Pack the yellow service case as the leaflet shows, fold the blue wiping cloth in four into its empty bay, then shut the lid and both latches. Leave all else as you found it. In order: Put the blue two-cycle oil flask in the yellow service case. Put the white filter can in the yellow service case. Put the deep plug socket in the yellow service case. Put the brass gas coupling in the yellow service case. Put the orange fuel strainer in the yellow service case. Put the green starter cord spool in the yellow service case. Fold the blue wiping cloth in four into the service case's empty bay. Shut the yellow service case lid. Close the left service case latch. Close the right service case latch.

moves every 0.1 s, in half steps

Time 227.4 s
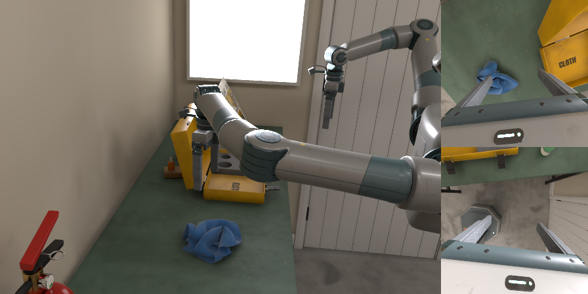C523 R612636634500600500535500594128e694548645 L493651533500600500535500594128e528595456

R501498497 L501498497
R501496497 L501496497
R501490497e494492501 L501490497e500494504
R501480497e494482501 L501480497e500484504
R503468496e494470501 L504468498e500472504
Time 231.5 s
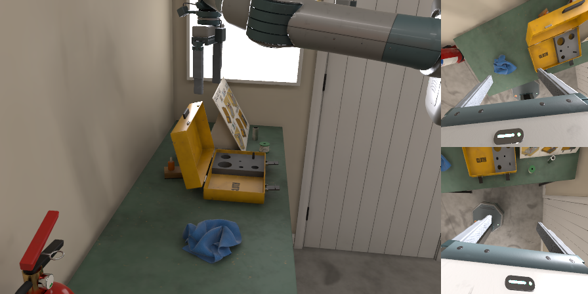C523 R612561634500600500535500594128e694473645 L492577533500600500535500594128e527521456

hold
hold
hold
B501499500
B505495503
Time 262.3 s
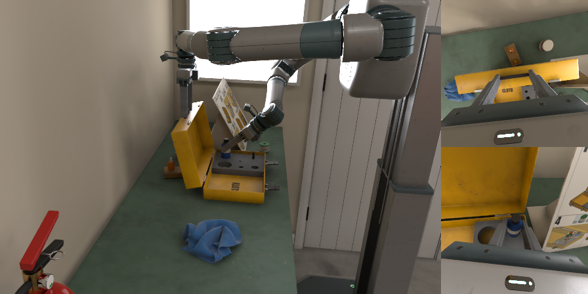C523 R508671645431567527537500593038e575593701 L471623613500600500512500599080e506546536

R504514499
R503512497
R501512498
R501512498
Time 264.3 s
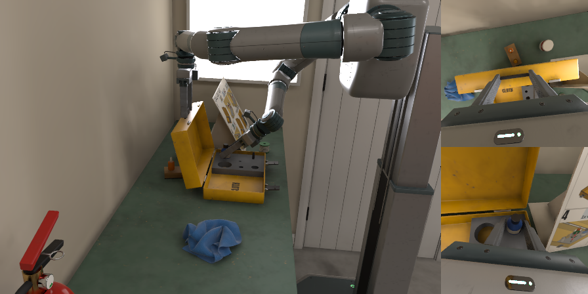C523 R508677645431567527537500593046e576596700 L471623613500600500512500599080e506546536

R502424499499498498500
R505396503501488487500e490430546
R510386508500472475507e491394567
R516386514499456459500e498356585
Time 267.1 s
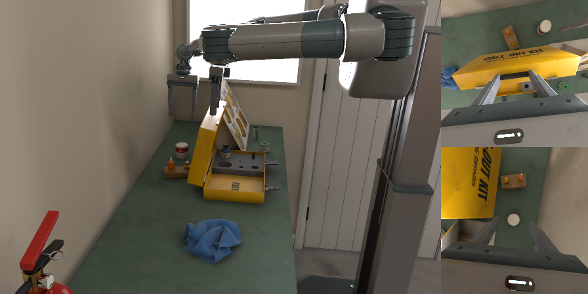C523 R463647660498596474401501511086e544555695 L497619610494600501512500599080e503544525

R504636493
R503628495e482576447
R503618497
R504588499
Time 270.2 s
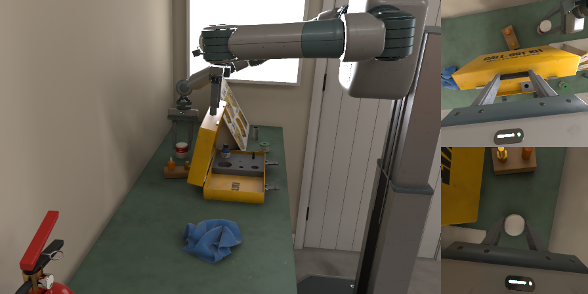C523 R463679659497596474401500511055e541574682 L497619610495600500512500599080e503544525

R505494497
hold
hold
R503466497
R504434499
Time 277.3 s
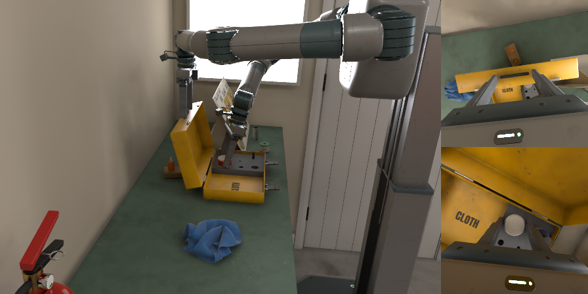C523 R508677624475597495480500598062e556577698 L471623613501600500512500599098e506546536

R502454499500500500500 L517470495
R505420503 L523452484500500500494
R519398516499502498500 L521442453500502500500
R538400535501504496497e522436550 L511444416500504500489
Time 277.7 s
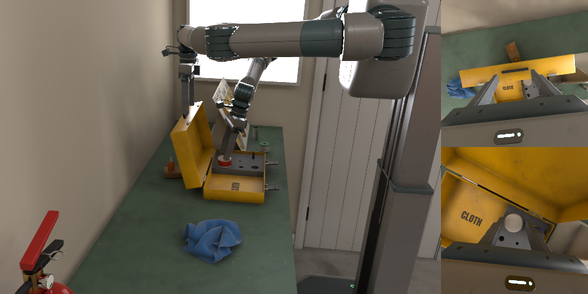C523 R509668625475597495480500598062e557572701 L473617612500600500512500599092e504543532

R567430565500508494500e550444565 L496458383500506500500
R585462587502510491500 L480474364500508500492
R601486606501514489500 L472486356500510500500
R603496613501514487500 L470490355499510498491
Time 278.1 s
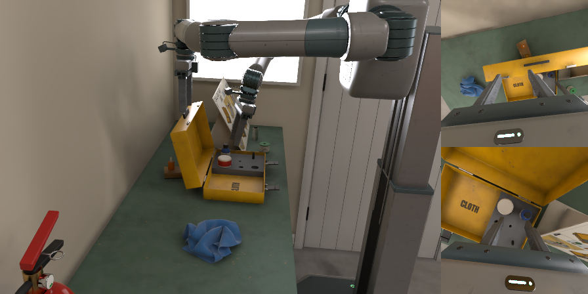C523 R520659637478598497485500599059e567564712 L471612592500600500516500599075e501539512

R598498619501514487500 L469490353499510498500
R589498623501514487500e616452569 L467492354499508498491
R576498631501514489500e611444559 L467496352500508500500
R565498636501514489500e611442553 L464506356500508500493
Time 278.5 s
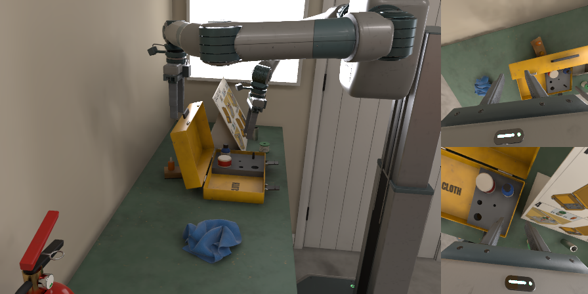C523 R535659657484599498493501600059e586557724 L466611569500600500521500598057e502539492

R552498641501514489500 L456528367500510500500
R543498646501514487500 L451558387500510500500
R535500648501514487500 L447590417500510500500
R530500649501514489500 L446614446498508501500
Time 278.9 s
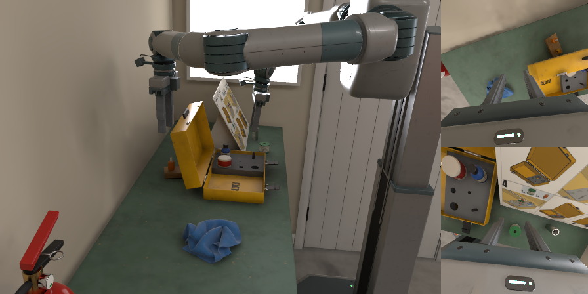C523 R543659680491600499501501600059e603549730 L458618550500600501526499596050e505543479

R528498650501514489500 L447628471498508501500
R527500648501514489500 L447634487498508501497
R529504646501514489500 L449636495501508502500
R526518630502512491500 L449634497501506502500
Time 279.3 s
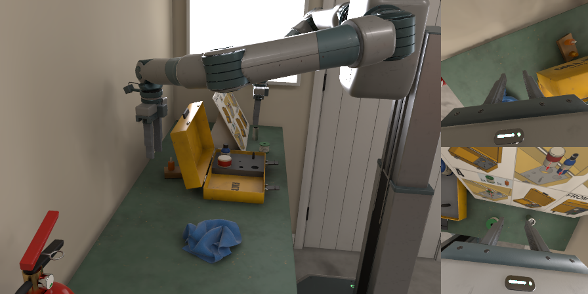C523 R547660704497600500509501600059e614545732 L449639547502600500531500595047e505554486

R518544592500508494500 L451630496501506502500
R512560553 L460612496501506502500
R506550521 L474574497
hold
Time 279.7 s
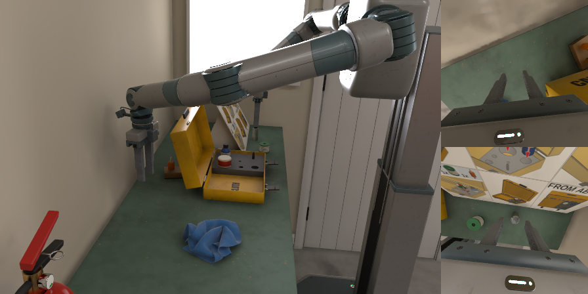C523 R549668717500600499512501599059e614546732 L442658546502600500534499594047e506565497

L498510499
R504498499
hold
L502498499
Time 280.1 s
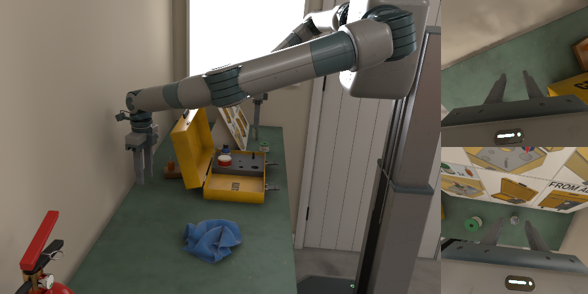C523 R549669717500600500512500599059e613547732 L442660546501600500534500594047e506565498

hold
hold
R499500498e487498499 L500498500
hold
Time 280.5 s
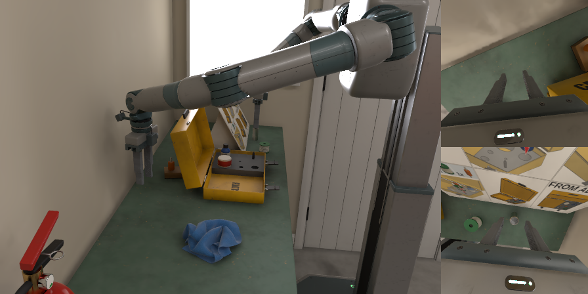C523 R549669717500600500512500599059e613547732 L441660546501600500534500594047e506565498

hold
R500498500
hold
hold
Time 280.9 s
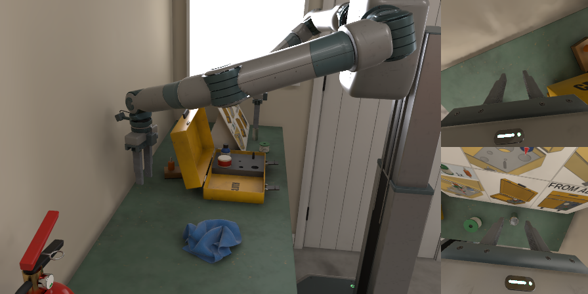C523 R549669717500600500512500599059e612546732 L441660547501600500534500594047e506565498

R501518498502500499485
R501540496502500499483
R501556496
R501558496
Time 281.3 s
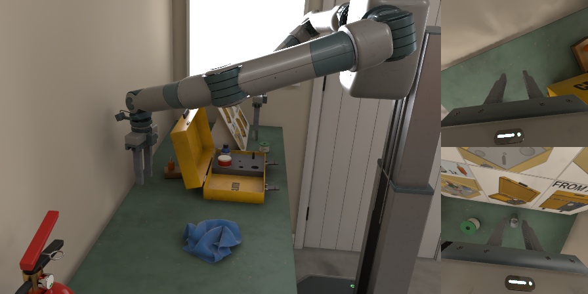C523 R549674717500600500512500599042e609549731 L441660547501600500534500594047e506565498

R501542498
hold
hold
R503498497501500502481
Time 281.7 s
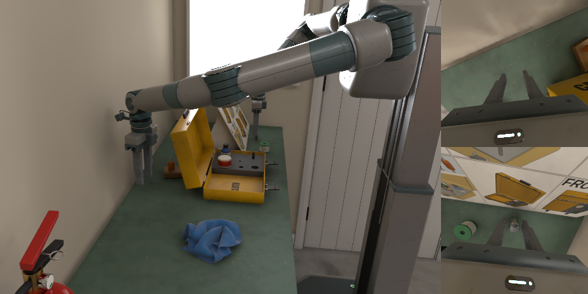C523 R549680717500600500512500599042e607551730 L441660547501600500534500594047e506565498

R501498498
hold
R501498498500500500494
R501498498500500500493
R501498498500500500504
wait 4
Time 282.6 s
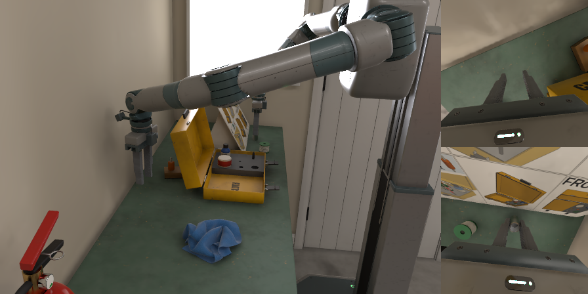C523 R549680717500600500512500599027e607551731 L441660547501600500534500594047e506565498

R501470498
R500440500
R500400500
R503378495
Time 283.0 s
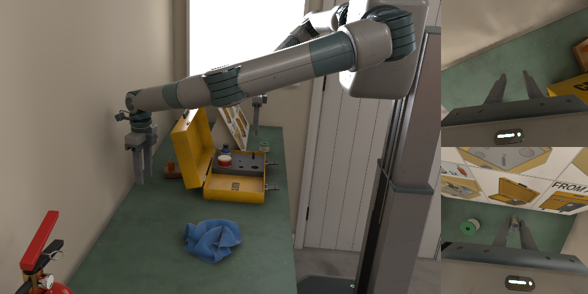C523 R548671717499600501512500599027e611548731 L441660547501600500534500594047e506565498

R501374471
R499386442
R494420406
R491454380e464502497
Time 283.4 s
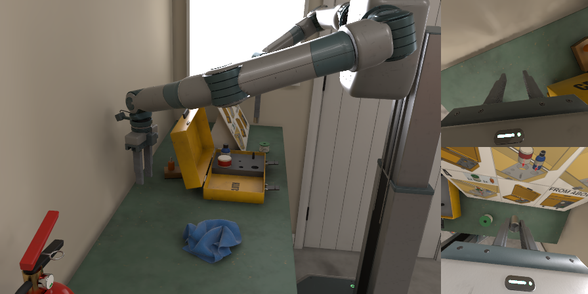C523 R548654708499600501512499599027e617543733 L441660547501600500534500594047e506565498

R488480362e438512494
R488492354
R489496352
R491498351
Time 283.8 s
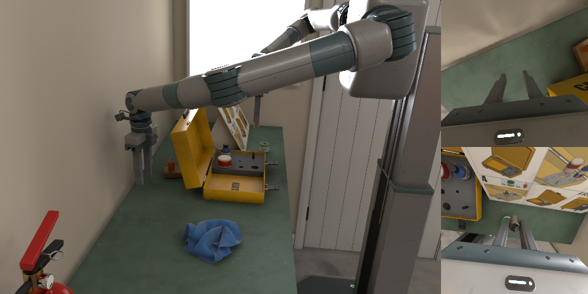C523 R546653685500600501512499599027e607545731 L441660547501600500534500594047e506565498

R491498351
R489496350
R489498350e383544457
R489498350e376544448
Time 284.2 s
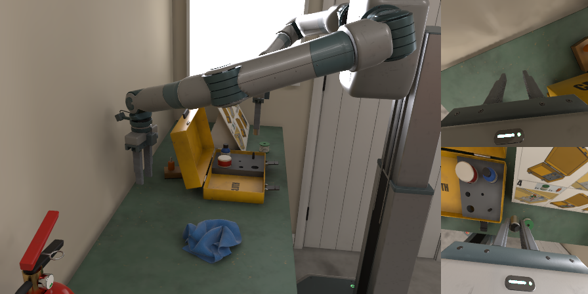C523 R544653662500600501512499599027e591552727 L441660547501600500534500594047e506565498

R489496352e373546437
R489496352e373548426
R491496351498500501500
R490500354
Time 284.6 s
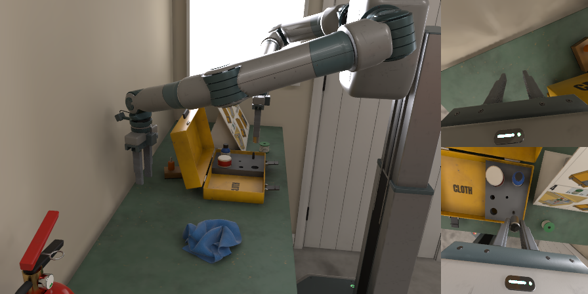C523 R541653638500600501512499599027e571560716 L441660547501600500534500594047e506565498

R491510364
R491526382
R495548419e444552430
R500568454e473548453
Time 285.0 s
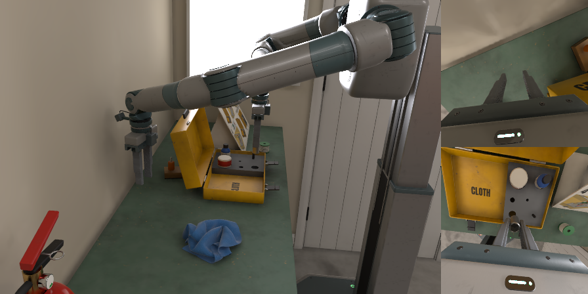C523 R540658621500600500512500599027e556569702 L441660546501600500534500594047e506565498

R501578481
R503578495
R502556499
hold
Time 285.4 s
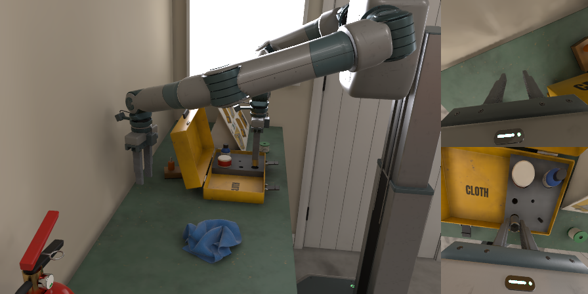C523 R540670619500600500512500599027e556576698 L441660547501600500534500594047e506565498

hold
hold
hold
R502500499
R502504499
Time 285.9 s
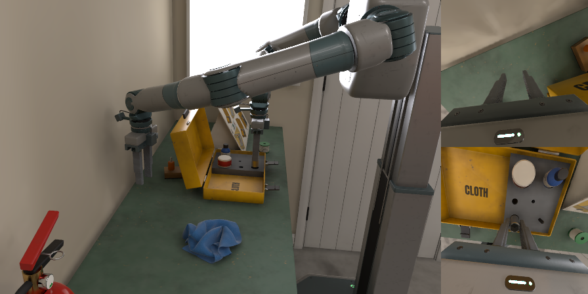C523 R540671619499600500512500599027e556577698 L441660547501600500534500594047e506565498

R502508499
R504510499
R504512499
R502512499
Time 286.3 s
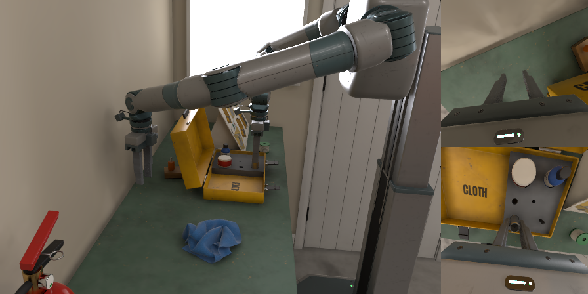C523 R540673619499600500512500599027e557578698 L441660547501600500534500594047e506565498

R502512499
R502512499
R502512499
R501514498
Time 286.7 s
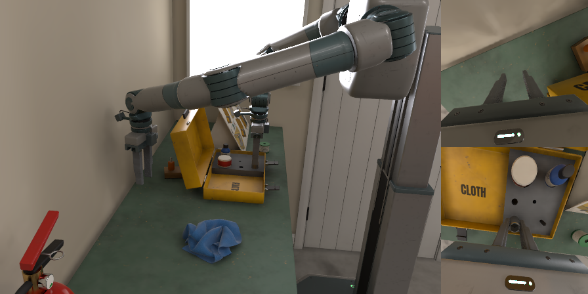C523 R540675620499600500512500599027e557579698 L441660547501600500534500594047e506565498

R501514498
R501514498
R502512499
R502512499
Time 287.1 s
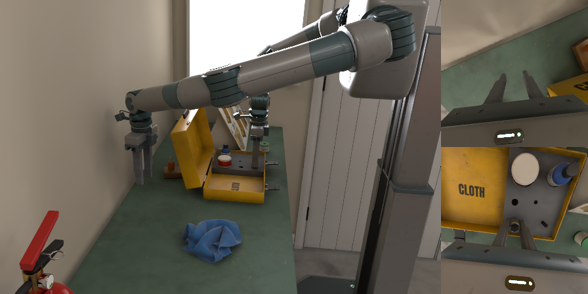C523 R540678619500600500512500599027e558580697 L441660547501600500534500594047e506565498

R502512499
R502512499
R502498499
hold
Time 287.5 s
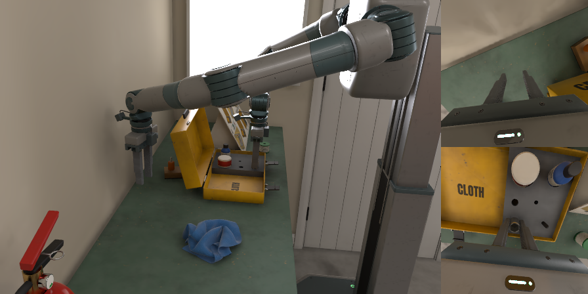C523 R540678619499600500512500599027e558581697 L441660546501600500534500594047e506565498

hold
hold
hold
hold
R502498499500500500510
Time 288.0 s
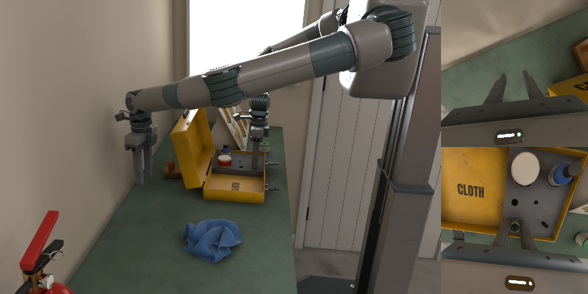C523 R540678620499600500512500599027e558581697 L441660547501600500534500594047e506565498

R501498498500500500507
hold
R501476498
R502440499500500500511
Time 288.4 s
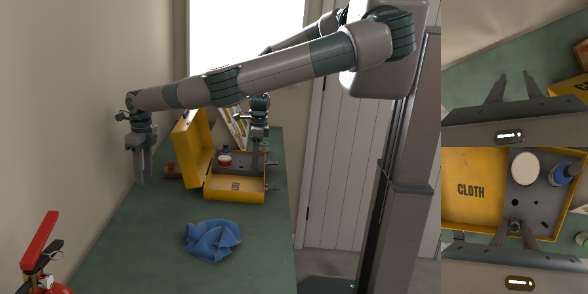C523 R540678619500600500512500599034e558581697 L441660547501600500534500594047e506565498

R493404498
R478380494500500500524e469436508
R462372489e459426501
R446368485502500499515e450420493
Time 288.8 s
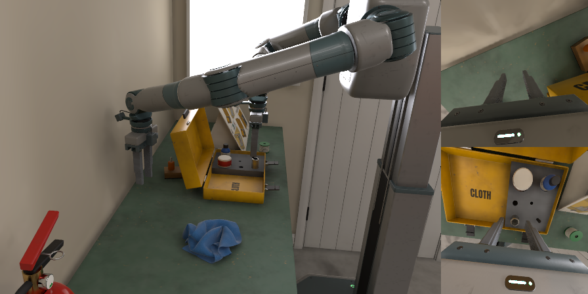C523 R537661619499600500512501599060e555572699 L441660547501600500534500594047e506565498

R438368484
R433368483501500498515
R433368483
R433370483499498498516
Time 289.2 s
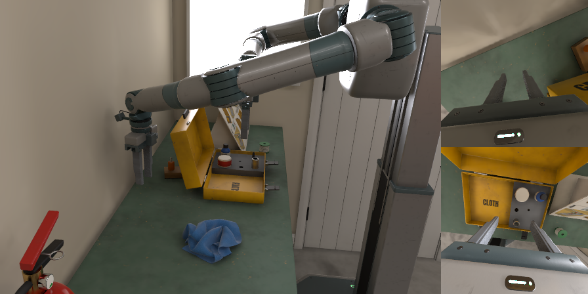C523 R525638616500600500513500599103e546557697 L441660547501600500534500594047e506565498

R431372483500498500500e459418480
R426374485500498500504
R411388486
R395408487
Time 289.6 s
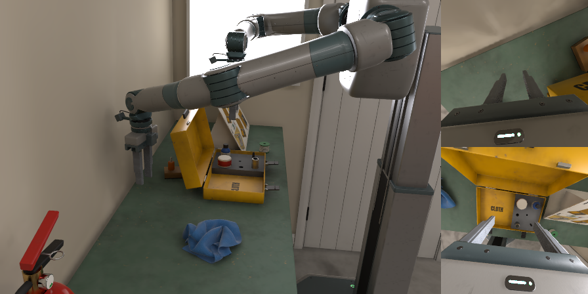C523 R514621614500600500511500599110e541547694 L441660547501600500534500594047e506565498

R378438491
R364462495
R359480498
R359490498e456488435
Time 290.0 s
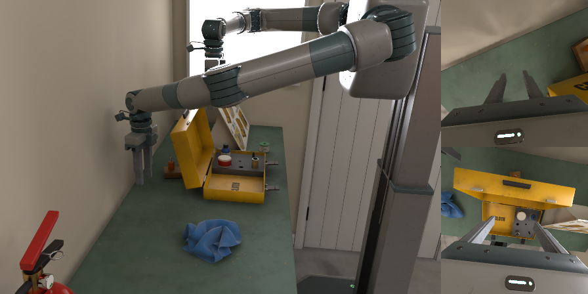C523 R493613613501600500511500599110e535542687 L441660547501600500534500594047e506565498

R374502501
R395516501501500504497
R424530504501500504497
R447542504501500504495
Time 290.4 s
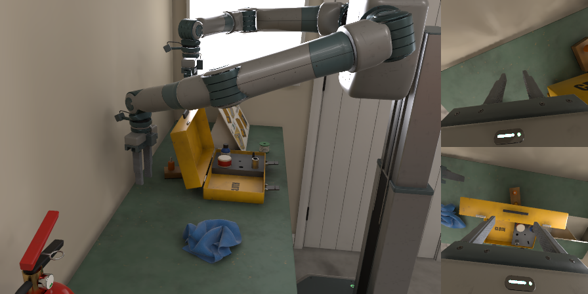C523 R474614613501600500511500599107e529542678 L441660546501600500534500594047e506565498

R470548504
R485548504
R496536501
R500522500
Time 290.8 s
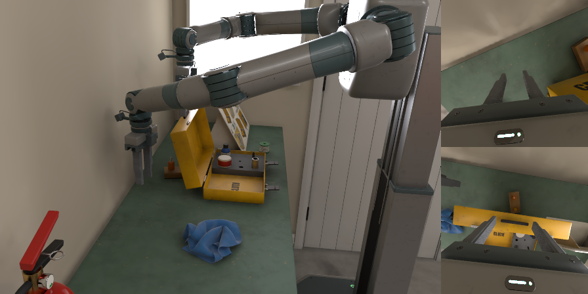C523 R470622614500600500511500599102e528546675 L441660546501600500534500594047e506565498

hold
R502502499500500500496
hold
hold
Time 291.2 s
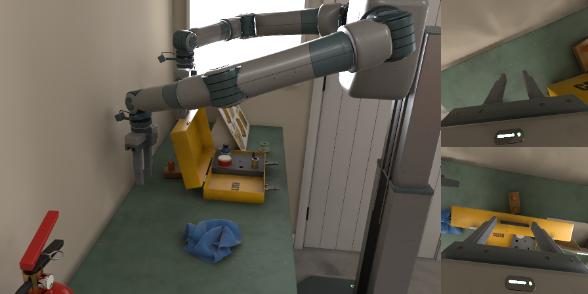C523 R470623614500600500511500599098e529547675 L441660546501600500534500594047e506565498

R504500499
R504500499500500500476
hold
hold
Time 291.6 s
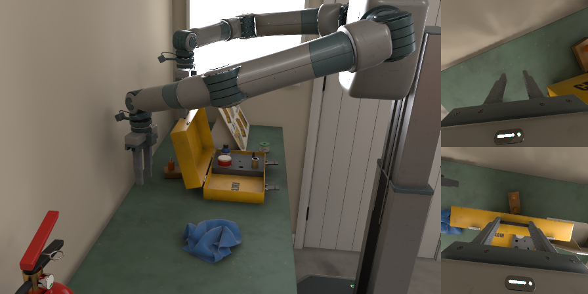C523 R470623614500600500511500599080e529547675 L441660547501600500534500594047e506565498

hold
hold
R503498497500500500490
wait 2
R530488494501500502500
R558480491501500504500
R592472488499500504500e521490540
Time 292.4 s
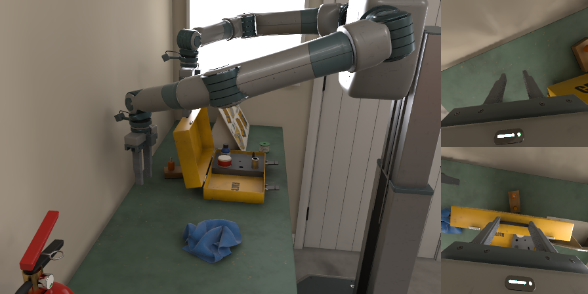C523 R474622613498600501512500599080e530547677 L441660547501600500534500594047e506565498

R614472484499500504500e527488549 L508496506
R628480482501498504500e526492543 L522498537501500504500
R632488483501500504500e528500542 L537500577503502510500
R634500483501500504500e523508531 L550502611506502513500
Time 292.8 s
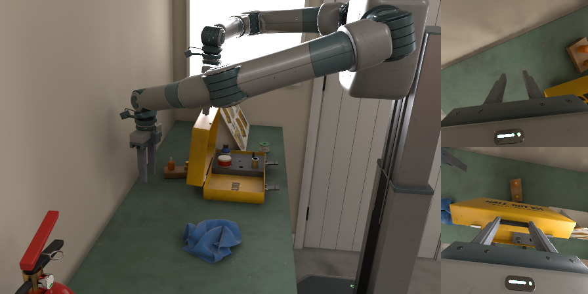C523 R493618611494600501512500599080e534545686 L444660554498600501534500594047e506565498

R632512483501500504500e522518527 L557502628506502513500
R630524484501500504500e518524520 L561504635506502513500
R628534482501500504500 L564504640506502513500
R624544484501500504500 L564504640506502515500
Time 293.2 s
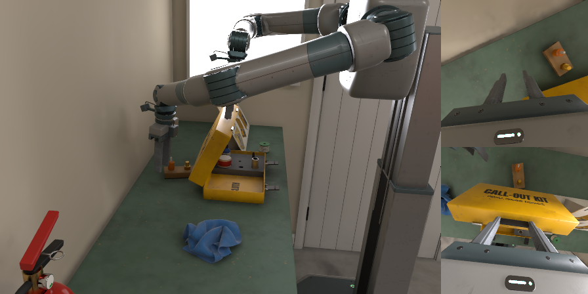C523 R514622609490600501512500599080e538548690 L453661575491600503535500594047e506567505

R620554485501500504500 L564502640508502514500
R614564484501500504500 L564502638506502515500
R608574486501500504500 L564502638506502515500
R600582488502500506500 L562504639506502515500
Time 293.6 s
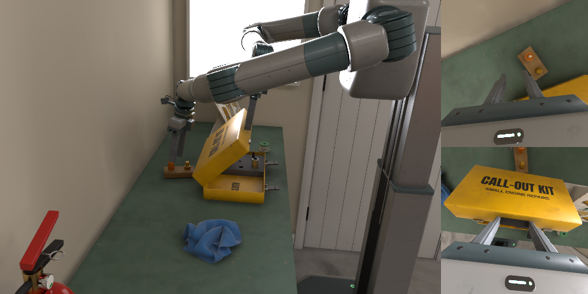C523 R533634606486599502512500599080e540561689 L464662601481598507536500593047e508569521

R590584488502500506500e514578484 L558510633506502515500
R564562491 L546532604505502511500
R536536495 L533550570
L519548534503500503500
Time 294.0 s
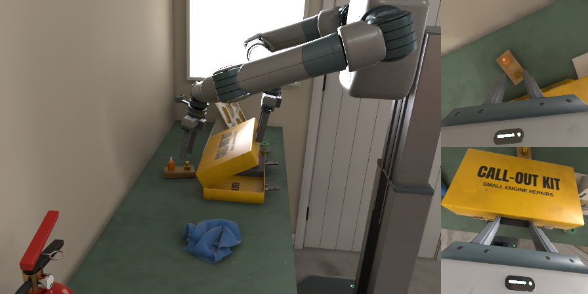C523 R541642606484599502512500599080e542568687 L470667614477597509537500593047e511572531

hold
hold
hold
hold
hold
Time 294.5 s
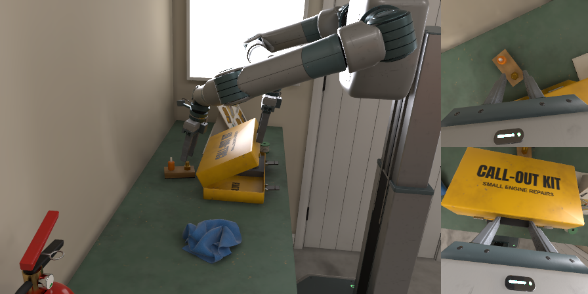C523 R541643605484599502512500599080e542568687 L471670615476597509537500593047e513575533

hold
hold
hold
L503496495
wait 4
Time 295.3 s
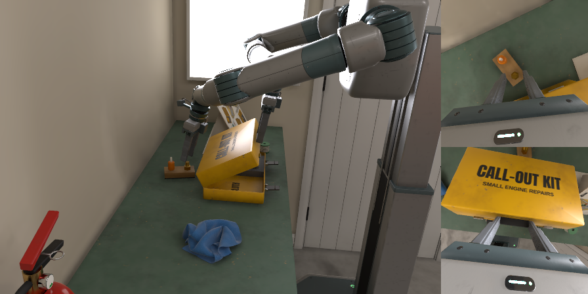C523 R541643605484599502512500599080e542568687 L471670615476597509537500593047e513575533

L503512497500500500486
L503528497500500500483
L503540497
L504540499
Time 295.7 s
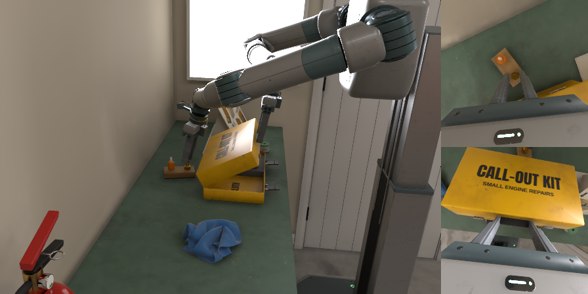C523 R541643605484599502512500599080e542568687 L471673615477597509537500593030e514577534

L501528498
hold
hold
L503500497501500502481
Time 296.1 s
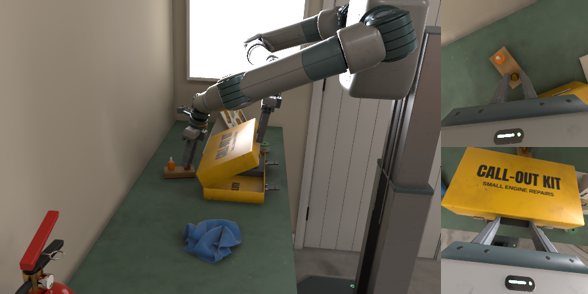C523 R541643605484599502512500599080e542568687 L471677615477597509537500593030e515579535

hold
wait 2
L503498497500500500494
hold
hold
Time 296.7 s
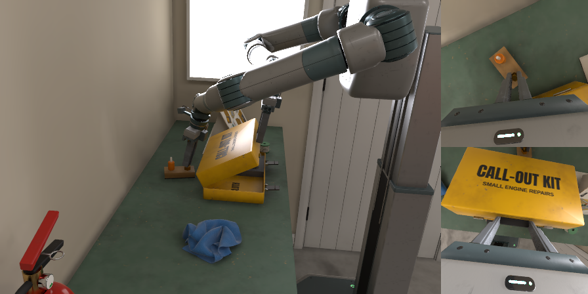C523 R541643605484599502512500599080e542568687 L471677615476597509537500593015e515579535

L501470498
L501440496
L498402486
R499492498 L498386468
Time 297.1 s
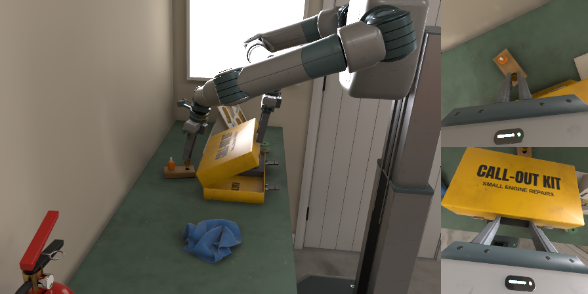C523 R541643605484599502512500599080e542568687 L470668614476597509537500593015e512575532

R478466502501500496500 L492398432e463448415
R450438505500500494500 L487426396
R423416508 L481456368
R413416509499500498500 L478476355
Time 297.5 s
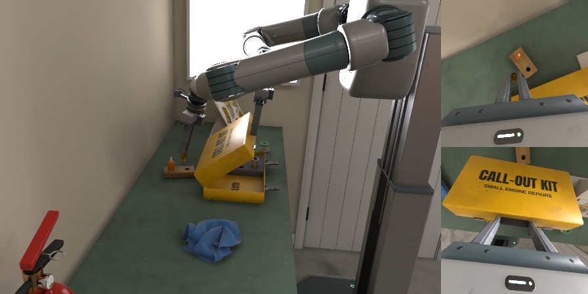C523 R533634606489599501512500599080e541561689 L468656598476596510537500593015e507567516

R433438505500500500500 L477488351
R459464503 L477492351
R485484500 L477492351
R492488500501500502500 L481492350
